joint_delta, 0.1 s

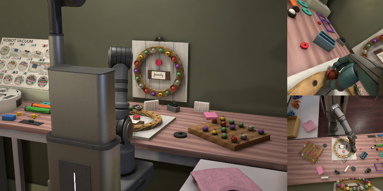R joints -5 11 27 110 -22 25 23, 466 238 832, 0 0 -100, 91 41 0, 26, tips 12 18 105, 20 57 105, 5 57 105. Torso joints 372. Base. Camera -1166 -683 1381, 88 41 -25, 42 -91 0

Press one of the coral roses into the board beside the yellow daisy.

R513484510491528523475502t500499500i500500500m500502500 B500500500
